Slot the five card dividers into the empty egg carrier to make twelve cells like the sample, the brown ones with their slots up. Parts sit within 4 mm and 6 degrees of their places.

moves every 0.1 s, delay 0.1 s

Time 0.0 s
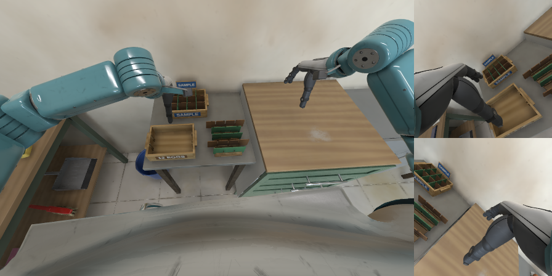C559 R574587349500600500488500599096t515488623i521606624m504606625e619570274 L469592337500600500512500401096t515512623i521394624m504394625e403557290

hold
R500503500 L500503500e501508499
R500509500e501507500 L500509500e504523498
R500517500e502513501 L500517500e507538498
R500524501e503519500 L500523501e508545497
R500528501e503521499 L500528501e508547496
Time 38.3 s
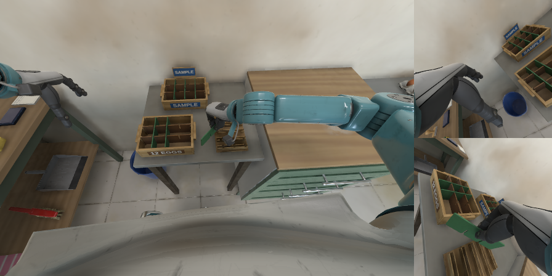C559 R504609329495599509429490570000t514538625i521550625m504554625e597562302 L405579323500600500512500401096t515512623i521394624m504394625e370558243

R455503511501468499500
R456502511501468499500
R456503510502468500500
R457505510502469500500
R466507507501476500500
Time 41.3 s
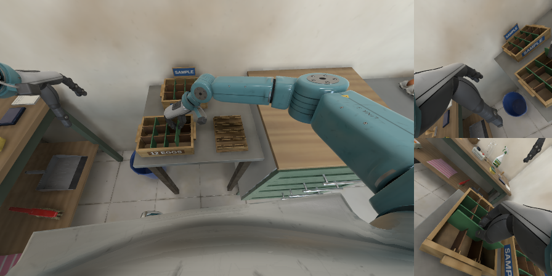C559 R470624338496600500400496507000t515541624i521554625m504555625e561561313 L405579323500600500512500401096t515512623i521394624m504394625e370558243

R500517498
R500515499
R501511499
R501508499
hold
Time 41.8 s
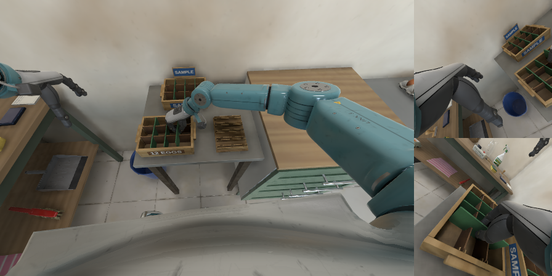C559 R469630338495600500400495507000t515539624i521552625m504554625e559564312 L405579323500600500512500401096t515512623i521394624m504394625e370558243

hold
R500503500
R500499500500500500500e501496501
R500497500501499501500e504495501
R501495499503499502500
R501494499504499503500
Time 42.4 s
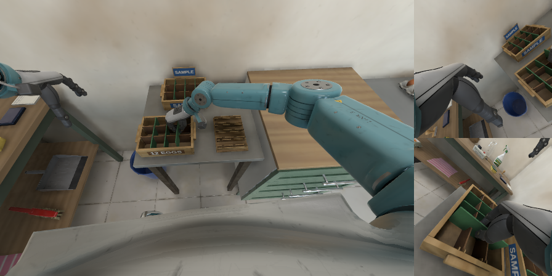C559 R470629338495600501400495507000t516539624i521552625m504554625e560563312 L405579323500600500512500401096t515512623i521394624m504394625e370558243

R501494499504498502500t501511496
hold
hold
R500500500500500501500
hold
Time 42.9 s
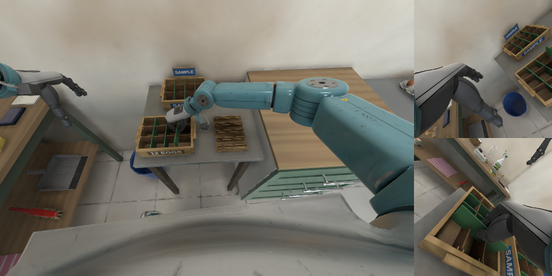C559 R470627337492600505400492504000t516540624i521553626m504554625e562563312 L405579323500600500512500401096t515512623i521394624m504394625e370558243

hold
hold
R500500500500499499500
R500500500500494499500
R500499500499489499500
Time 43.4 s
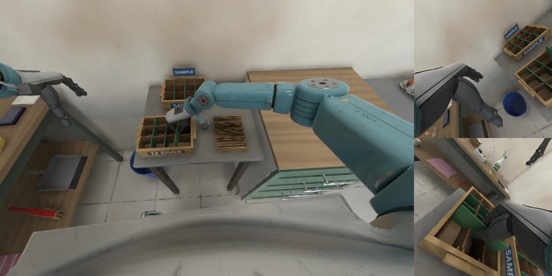C559 R470627337492600505400492504000t516540624i521553626m504554625e563563312 L405579323500600500512500401096t515512623i521394624m504394625e370558243

R500501500499492499500
R500502500
R500504499
R500505500
R500506500
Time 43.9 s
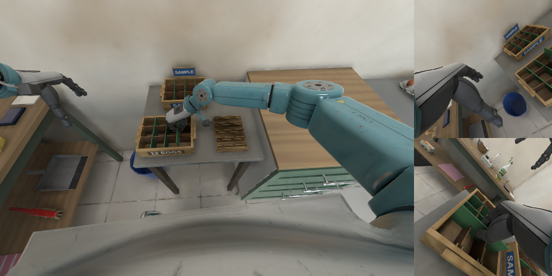C559 R470628337492600504400493494000t516540624i521553626m504554625e561564312 L405579323500600500512500401096t515512623i521394624m504394625e370558243

R500506500
R500506500
R500506500t500511496
R500506500
R500506500
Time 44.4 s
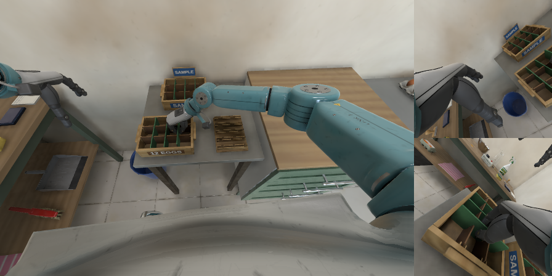C559 R470631337492600504400493494000t516540624i521553626m504554625e560566311 L405579323500600500512500401096t515512623i521394624m504394625e370558243

R500506500
R500506500
R500506500
R500506500
R500505500
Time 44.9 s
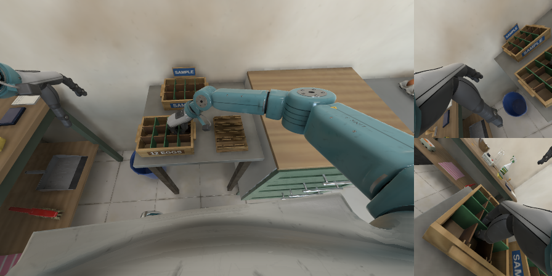C559 R470634337492600504400493494000t515540624i521553626m504554625e559568310 L405579323500600500512500401096t515512623i521394624m504394625e370558243

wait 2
R500501500t500508497i500495498m500497498
R500500500t500503499i500498499m500499499
R500499500500499500500t500499500i500501500m500501500
Rt500499500i500501500m500501500
R500498500t500498500i500502500m500502500
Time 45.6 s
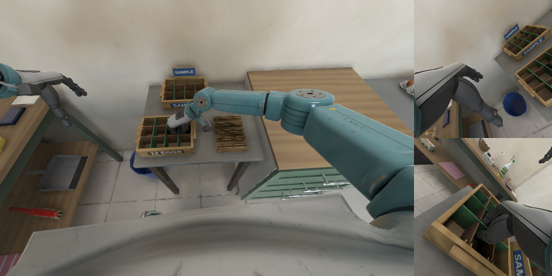C559 R470635337492600504400493493000t515539624i521554626m504554625e559568310 L405579323500600500512500401096t515512623i521394624m504394625e370558243

R500495500t500498500i500502500m500503500
R500485500t500494500i500507500m500506500
R500475500t500489500i500512500m500511500e506483507
R501463500t500485500i500515500m500514500
R502456499t500483500i500517500m500517501
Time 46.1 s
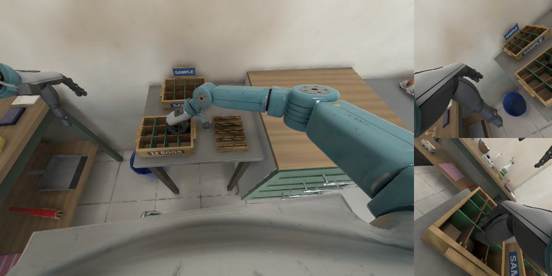C559 R470629337492600504401493493014t515532624i521561626m504561625e560565311 L405579323500600500512500401096t515512623i521394624m504394625e370558243

R507455492t500482500i500517500m500517501
R513458486t500481500i500518500m500518500
R518464481t500481500i500518500m500518500e528476503
R521471478t500483500i500517500m500518500
R517481481t500483499i500516499m500518500
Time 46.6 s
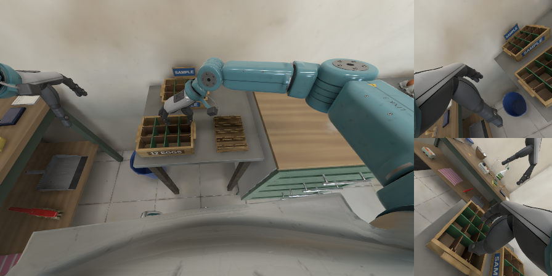C559 R475607332492600504401492493070t515505625i521589626m504589625e570552315 L405579323500600500512500401096t515512623i521394624m504394625e370558243

R511489488
R505495494i500505499
hold
R500500500i500501500
hold
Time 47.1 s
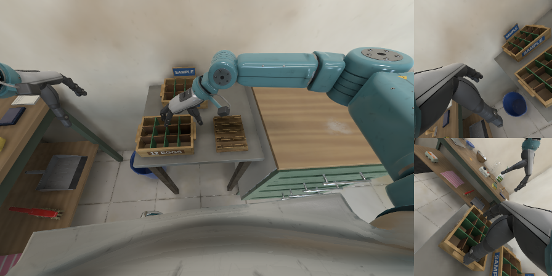C559 R480601326492600504401493493096t515489623i521606624m504606626e577548314 L405579323500600500512500401096t515512623i521394624m504394625e370558243

hold
hold
hold
hold
hold
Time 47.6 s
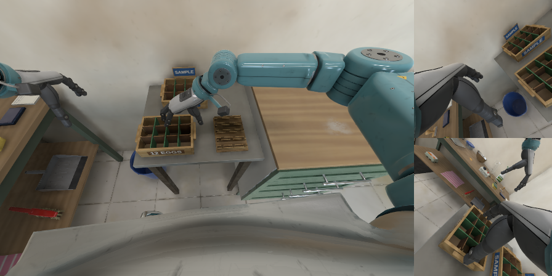C559 R480601326492600504401493493096t515488623i521605624m504607626e577548314 L405579323500600500512500401096t515512623i521394624m504394625e370558243

hold
hold
hold
hold
hold
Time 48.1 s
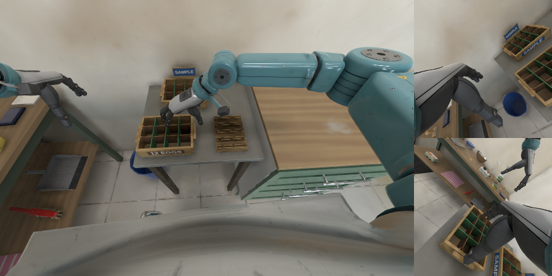C559 R480601326492600504401493493096t515488623i521605624m504607626e577548314 L405579323500600500512500401096t515512623i521394624m504394625e370558243

done
